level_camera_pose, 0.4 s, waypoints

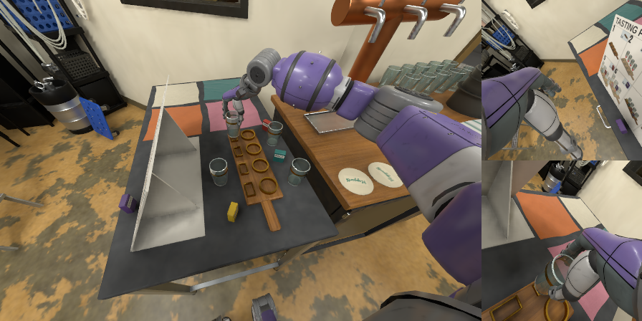R -26 353 497, 0 100 0, -71 0 70, 51, tips 16 18 124, 23 87 129, 6 81 126, -10 42 56. L -408 143 168, 0 100 0, 34 0 -94, 96, tips 15 12 123, 21 -106 124, 4 -106 125, -13 -107 122. Base. Head -20 50. Camera 1327, 0 77 64, 100 0 0
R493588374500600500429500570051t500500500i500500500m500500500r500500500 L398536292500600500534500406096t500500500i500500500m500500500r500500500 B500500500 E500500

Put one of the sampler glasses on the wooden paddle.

R506589379500600500429500570037t499518496i501503499m500484496 E500499
